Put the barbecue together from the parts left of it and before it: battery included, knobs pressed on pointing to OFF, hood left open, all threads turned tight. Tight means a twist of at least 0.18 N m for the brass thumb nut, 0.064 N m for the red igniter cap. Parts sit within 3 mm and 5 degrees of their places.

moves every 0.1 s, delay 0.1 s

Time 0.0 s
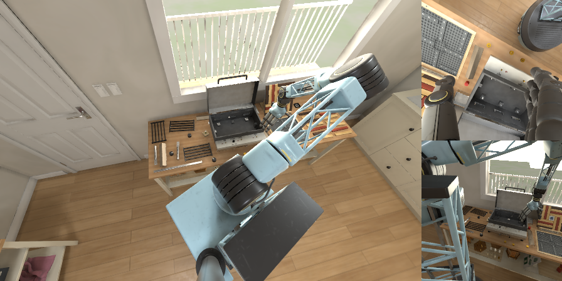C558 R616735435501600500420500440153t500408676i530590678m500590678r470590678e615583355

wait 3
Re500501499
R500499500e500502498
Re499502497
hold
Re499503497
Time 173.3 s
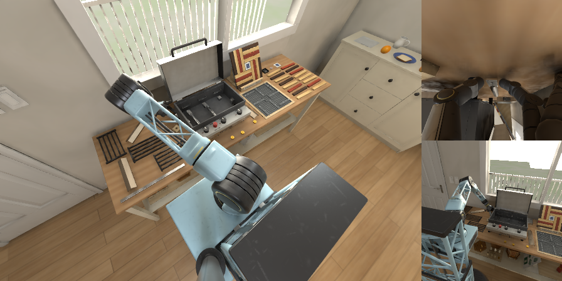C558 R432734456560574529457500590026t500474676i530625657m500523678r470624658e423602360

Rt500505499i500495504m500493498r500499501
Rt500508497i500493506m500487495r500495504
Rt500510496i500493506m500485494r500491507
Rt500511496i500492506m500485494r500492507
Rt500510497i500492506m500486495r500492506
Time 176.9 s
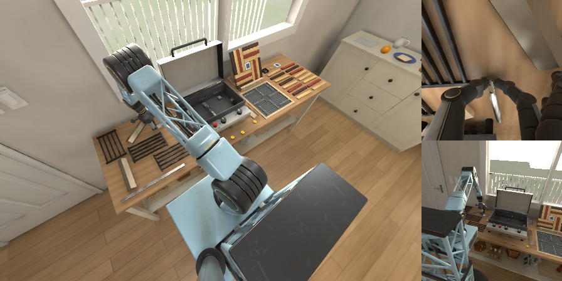C558 R397732426516598508457500590008t500483676i530622659m500514678r470622659e435577363

R498490508t500498500i500502498m500502500r500502498
R497495510
R497502508
R499508504i500504496m500501500r500504497
R499510502i500504496
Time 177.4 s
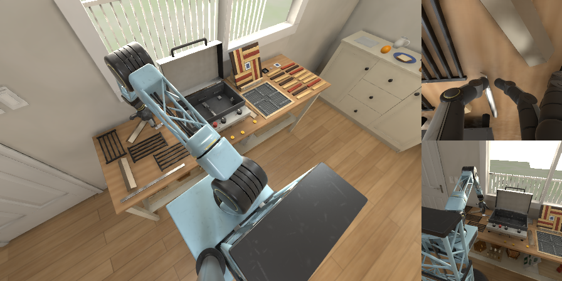C558 R396730430516598508457500590011t500481676i530622660m500516678r470622660e436578364

Rr500502498
R500501500i500504496
R500496500i500503497
R500493500
R500490500
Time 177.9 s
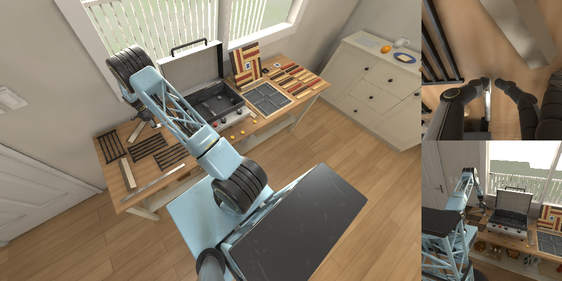C558 R395731430516598508457500590012t500481676i530621660m500516678r470625657e435579364

R500485500
R500481500i500503497
R500477500
R500480500
Ri500503497
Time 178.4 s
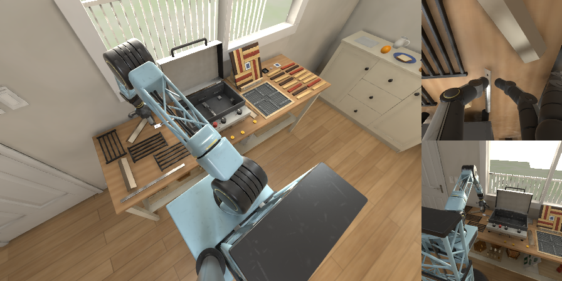C558 R395722430516598508457499590012t500481676i530620661m500516678r470625657e438572362

hold
Ri500503497
Ri500503497
Rt500496501i500503497m500504501r500499501
Rt500482505i500499500m500520505r500491507
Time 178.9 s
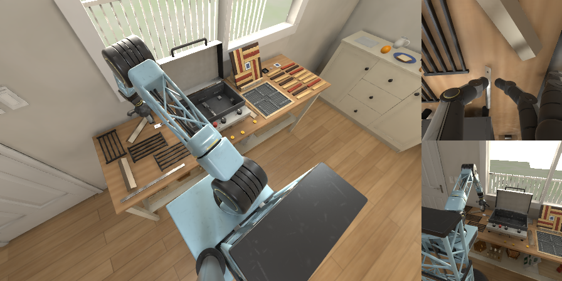C558 R395721430516598508457500590012t500481676i530618663m500517678r470625657e438572362

Rt500456508i500490507m500547506r500479515
Rt500440502i500482511m500553502r500473517
Rt500445496i500479510m500545497r500478512
Rt500463492i500487505m500530494r500485508
Rt500482495m500519495
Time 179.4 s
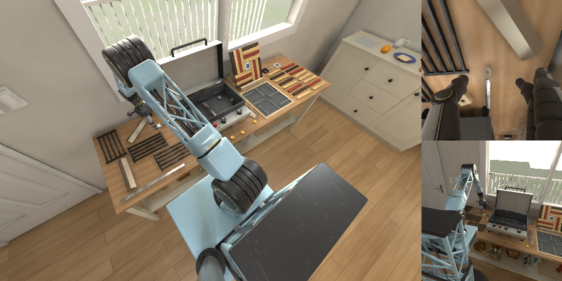C558 R395721430516598508457500590133t500421681i530593678m500576682r470596675e438572362

Rt500491496r500496502
Rt500494497
R507500502499500502500t500501499i500497500m500498499r500495500
R519501507498499504500t500505499i500493500m500493499r500493500
R533503513497499507500t500509500i500491500m500491500r500491500
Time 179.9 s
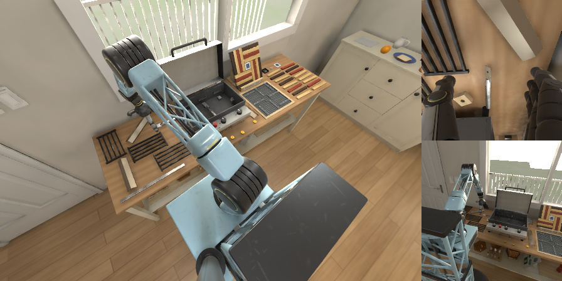C558 R397721431514599507457500590153t500410676i530588678m500587679r470588678e441570365

R542504516496499509500t500510500i500490500m500491500r500490500
R541504515495498509500t500510500i500490500m500490500r500490500
R534503513496498507500t500508499i500490499m500489499r500490499
R522503508497499505500t500507499i500490499m500490499r500490499
R509501503t500506500i500490500m500490500r500490500
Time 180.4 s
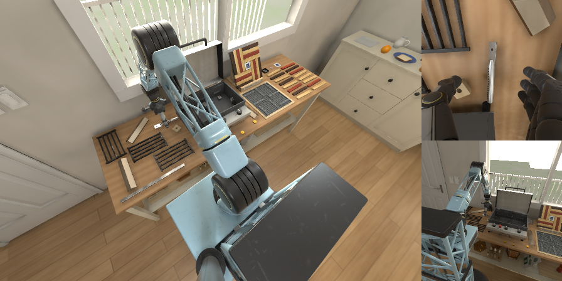C558 R415723437501600501454500589123t500424676i530571678m500570678r470571678e460566377

Rt500507500i500490500m500490500r500490500
Rt500508500i500489500m500489500r500489500
R501500501t500509500i500488500m500489500r500488500
Rt500509500i500488500m500489500r500488500
R500500500t500509500i500489500m500489500r500489500
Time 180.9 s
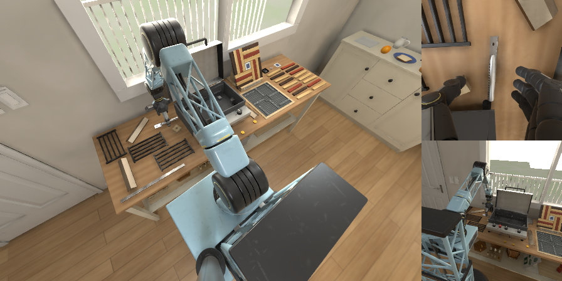C558 R417723438500600500454500589098t500434676i530555678m500555678r470555678e462566378

R500500500t500510500i500489500m500488500r500489500
Rt500510500i500489500m500488500r500489500
Rt500510500i500488500m500488500r500488500
Rt500510500i500488500m500489500r500488500
Rt500511500i500489500m500490500r500489500
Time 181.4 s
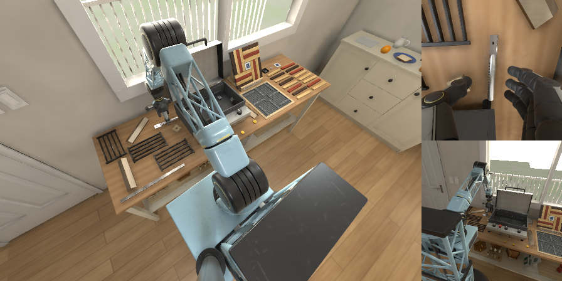C558 R417723438500600500454500589067t500447676i530537678m500537678r470537678e462566378

Rt500511500i500495500m500495500r500495500
Rt500512500i500496500m500496500r500496500
R501503499503500502500t500512500
R501506498507500504500t500501499i500499500m500499500r500499500
R501509497511500505500t500503499i500498500m500497500r500498500
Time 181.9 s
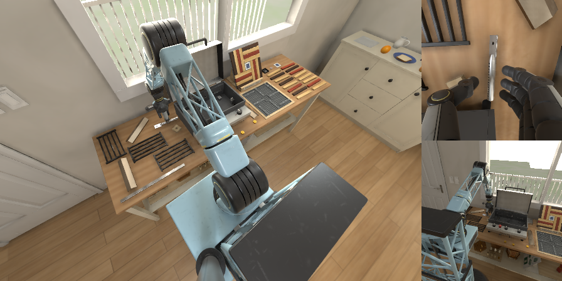C558 R417724438498600503454496589043t500463676i530529678m500529678r470529678e462565377

R501511496513500506500t500503500i500499500m500499500r500499500
R501512496513500507500t500505500i500501500r500501500
R502511497512500507500t500505500i500501500m500501500r500501500
R501509497509500505500t500501500i500499500r500499500
R500508498506500502500t500503499i500498499m500499499r500498499
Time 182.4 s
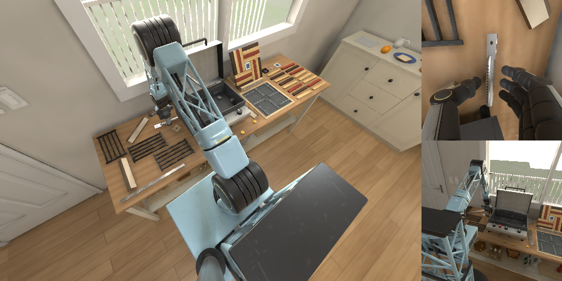C558 R417730437487596524455473585038t500467676i530529678m500528678r470529678e457563373

R500509499503500501500t500502500i500501500m500501500r500501500
R500510500t500503500i500499500m500499500r500499500
R501508501t500500501i500500501m500500501r500500501
Rt500502501i500496500m500496500r500496500
Rt500504501i500493500m500493500r500493500
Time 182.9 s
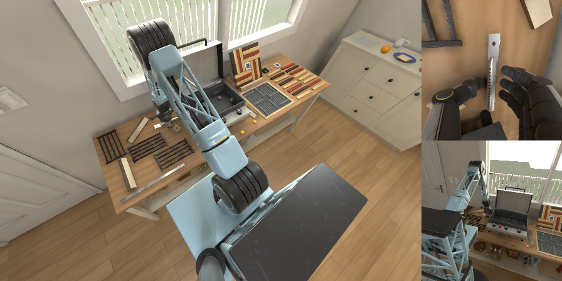C558 R417733437486595527456469584033t500471675i530528678m500528678r470527678e454565373

Rt500507501i500490500m500490500r500490500
Rt500509501i500495500m500495500r500495500
Rt500503501i500495500m500495500r500495500
Rt500503501i500500499m500501500r500500499
Rt500499500i500499500m500499500r500499500
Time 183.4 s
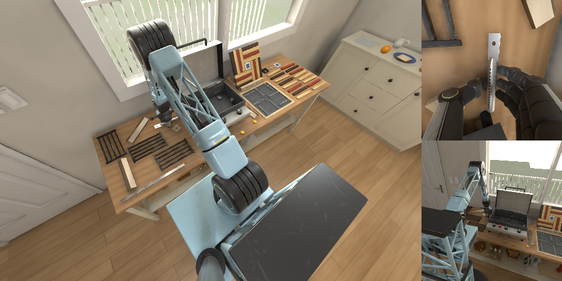C558 R417733437486595527456469584016t500480675i530519678m500519678r470519678e454565373

Rt500503499i500498499m500498499r500498499
R498502501495500498500i500497499m500497499r500497499
R497500502490500495500i500497499m500497499r500496499
R495499503486500492500
R494499502484500491500
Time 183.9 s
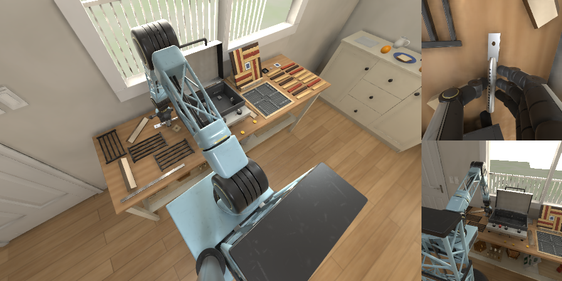C558 R416733437492598516454482587015t500481675i530519678m500519678r470518678e457567376

R493500501483500491500t500503499r500498500
R494500502483500491500
R494501502482500491500e503534520
R495503502482500491500
R497503503484500492500
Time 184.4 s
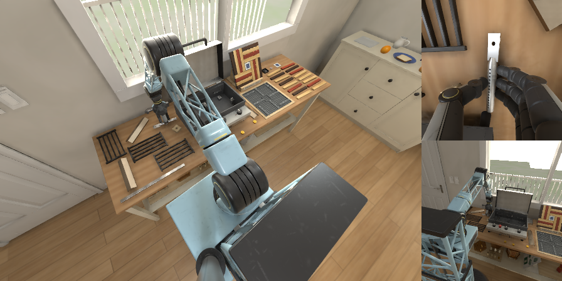C558 R414733437508599486454517587015t500481675i530518678m500518678r470518678e458582385

R498504503486500494500i500498500
R499503501491500496500t500501500i500499500m500499500r500499500
R500502500t500499500i500501500m500501500r500501500
R500501499
Rt500499500i500501500m500501500r500501500
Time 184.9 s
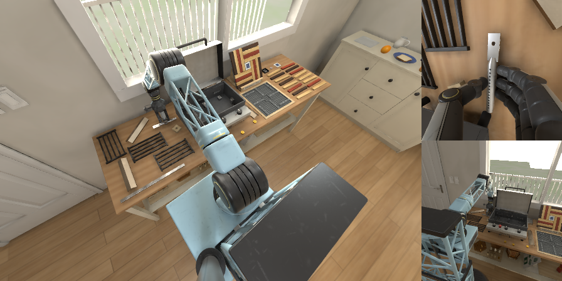C558 R413733438514595473456531584016t500480675i530519678m500519678r470519678e457592388

Rt500498500i500501500m500501500r500501500
R500500499t500497500i500503500m500503500r500503500
Rt500492500i500507500m500507500r500508500
Rt500491500i500508500m500508500r500511500
Rr500512500
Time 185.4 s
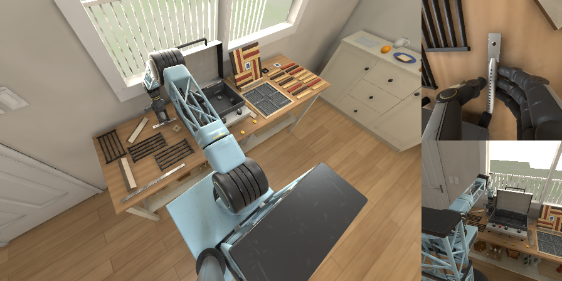C558 R413733438514595473456531584028t500473675i530525678m500524678r470524678e457592388

Ri500505500m500506500r500510500
R501497500m500505501r500508501
R501491500502500501500i500503501
R502487500506500503500m500501500
R504486499511500506500i500499500m500499500r500497500
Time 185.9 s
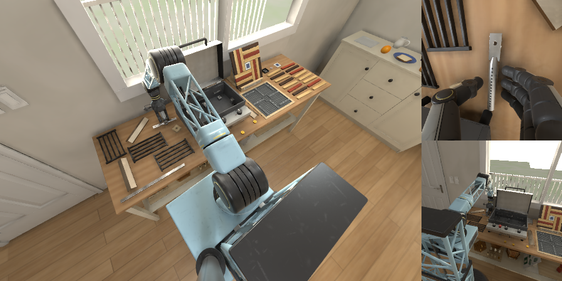C558 R414730438513596477456527586038t500469675i530530678m500530678r470534678e458586386

R506488498514500508500m500498500r500495500
R506488498516500509500r500495500
R505489499515500508500
R504491499512500506500
R503495499508500504500
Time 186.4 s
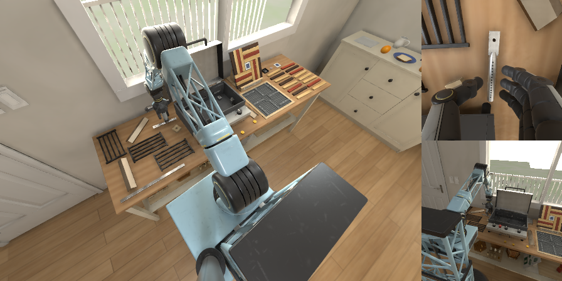C558 R416725438499600502454498589036t500469675i530529678m500529678r470529678e462567379

R502498500
hold
R500500501
hold
hold
hold
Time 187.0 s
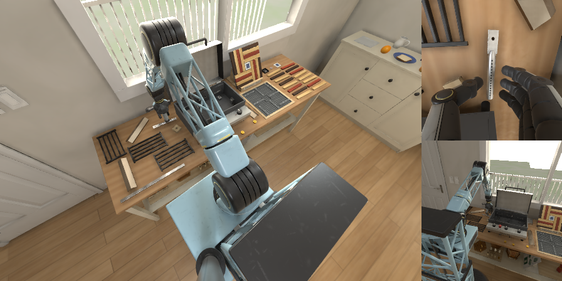C558 R417724438497600505454495589036t500469675i530529678m500528678r470529678e462565378

R499500499
hold
hold
hold
R501508501
R501517501
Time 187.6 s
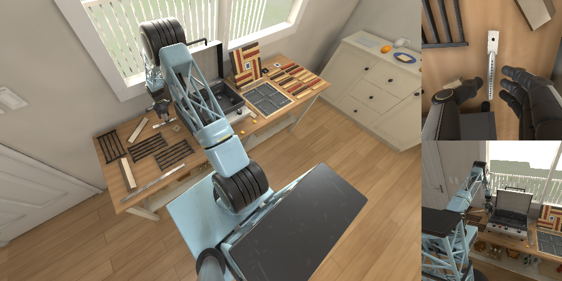C558 R416725438497600505454495588036t500469675i530529678m500528678r470529678e461566378

R501522501
R500520500
R500515499
R500511499
R500506500
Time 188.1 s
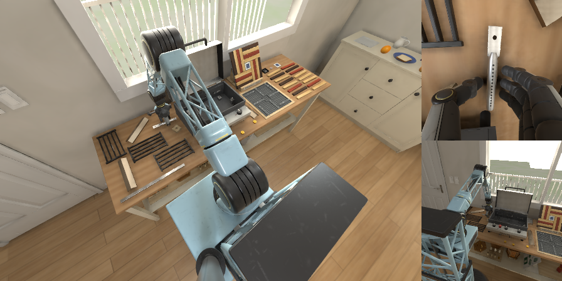C558 R416734438498600505454495589036t500469675i530529678m500528678r470529678e459572380

Rt500500501i500499500m500498500r500498500
Rt500503501i500495500m500495500r500495500
Rm500495500
R500503501t500504501i500495500m500495500r500495500
Rt500504500i500495500m500495500r500495500
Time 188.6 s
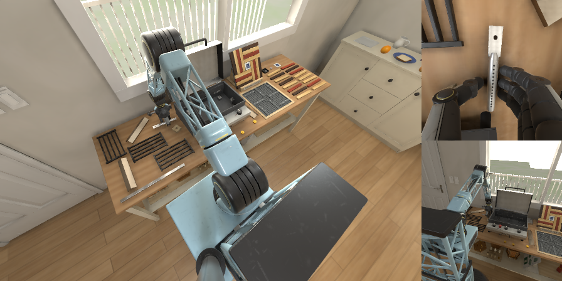C558 R416734438498600504454496589030t500471676i530524678m500523678r470524678e459572381

Rt500505500i500495500m500495500r500495500
Rt500505500i500495500m500495500r500495500
Rt500505500i500495500m500494500r500495500
Rt500505500i500495500m500494500r500495500
Rt500505500i500495500m500494500r500495500
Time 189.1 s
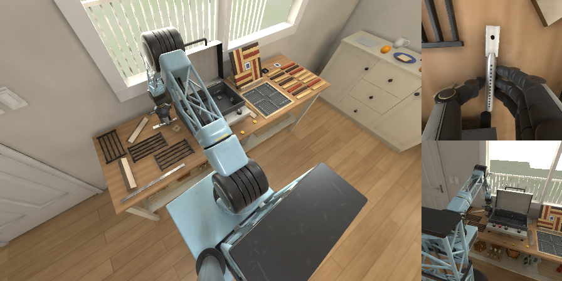C558 R416734438498600504454496589020t500473676i530517678m500516679r470517678e459572381

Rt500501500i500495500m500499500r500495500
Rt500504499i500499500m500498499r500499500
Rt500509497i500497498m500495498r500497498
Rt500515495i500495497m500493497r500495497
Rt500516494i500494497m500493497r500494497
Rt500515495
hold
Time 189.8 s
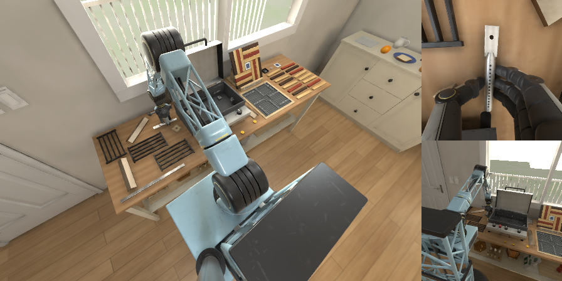C558 R416734438498600504454496589017t500474675i530515678m500514678r470514678e459572381

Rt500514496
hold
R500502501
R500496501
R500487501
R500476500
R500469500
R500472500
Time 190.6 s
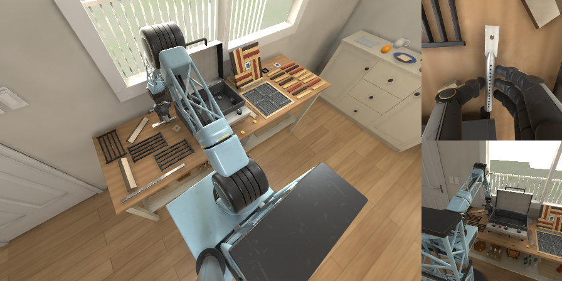C558 R416726438497600505454494588017t500475676i530515678m500515678r470515678e461566378

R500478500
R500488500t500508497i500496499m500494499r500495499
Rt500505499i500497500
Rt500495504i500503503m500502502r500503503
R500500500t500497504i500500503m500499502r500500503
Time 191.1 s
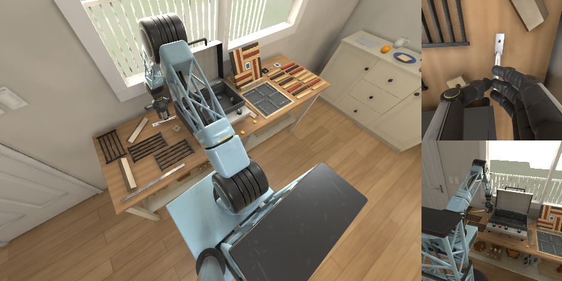C558 R417720438497600505454495589000t500487673i530509676m500508677r470508676e463562376

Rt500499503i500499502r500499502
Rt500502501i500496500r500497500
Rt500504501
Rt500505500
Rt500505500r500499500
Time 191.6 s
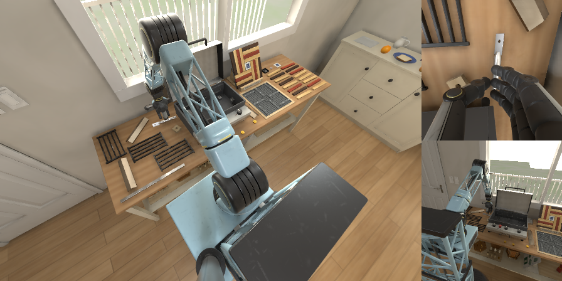C558 R416720438497600505454495589000t500487676i530507678m500508679r470507678e463562376

Rt500504498i500498499m500497498r500497499
Rm500497498r500498499
Rt500501499i500500499m500498499r500500499
R499501501t500494500i500509501m500506500r500509501
R497502502499500499500t500484500i500520501m500517500r500520501
R497503502t500480500i500520501m500519500r500520501
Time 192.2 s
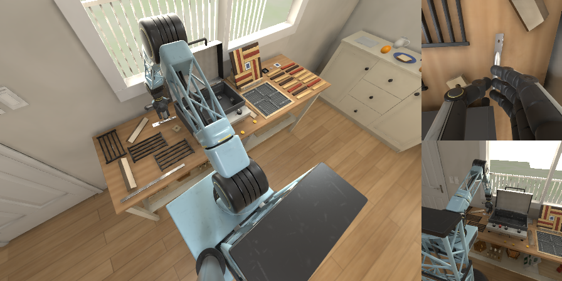C558 R416720438498600505454495589002t500486676i530510678m500511678r470510678e462563376

R497503503499501500500i500517500m500516500r500517500
R498503502499501500500
R497503502499500499500
R496503502499500499500m500502500
R497502502
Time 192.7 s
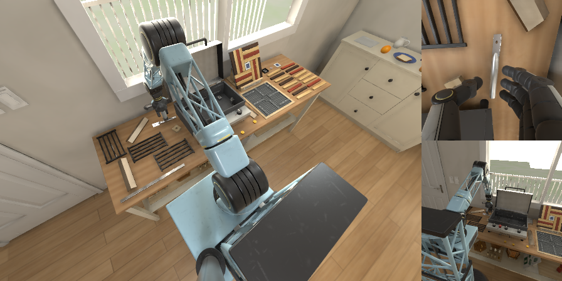C558 R414722439499600503454497589039t500468676i530530678m500530678r470530678e461566378

R498502502498501500500
R497502502
R497503502
R498503501499500499500
R499501501
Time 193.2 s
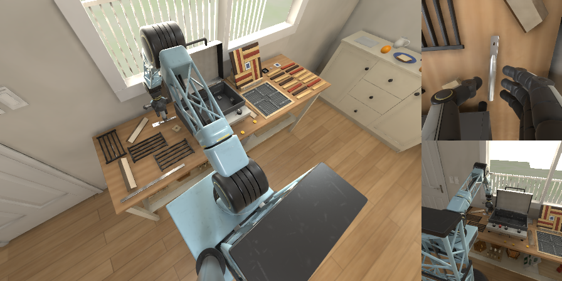C558 R413723440499600500455499589040t500467676i530531678m500531678r470531678e460569379

hold
hold
R500503501497500499500t500501500i500499500m500498500r500499500
R499507502493500497500
R499511504488500494500t500504499i500498499m500497499r500498499
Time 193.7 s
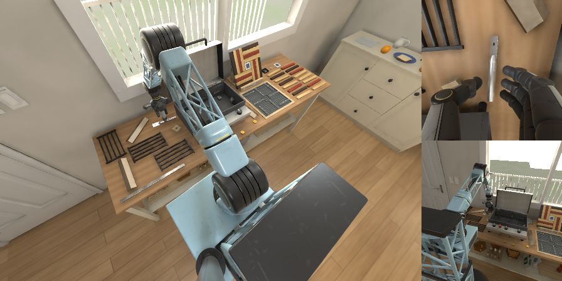C558 R413724441501600497455503589039t500468676i530530678m500530678r470530678e460572381

R498512505486500493500t500501500i500500501m500499500r500499500
R499512504487501493500t500503500i500499500m500498500r500498500
R499511502489501494500t500500501m500501500r500500501
R499509501492500496500i500499500
R499509501495500498500t500499500m500501500
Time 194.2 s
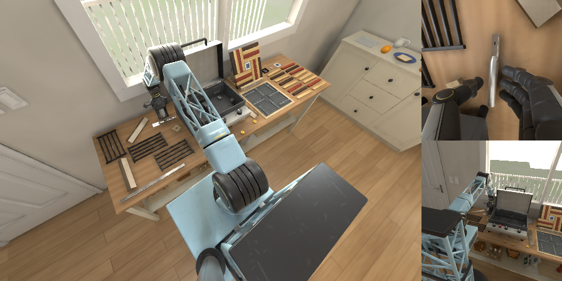C558 R412730442512596475458528586035t500470676i530529678m500528678r470529678e457592388

R500509501r500499500
R500509500t500502500i500498500m500498500r500497500
R500506499t500506500i500495500m500495500r500494500
Rt500509500i500492500m500492500r500492500
R501504498t500511500i500490500m500490500r500490500
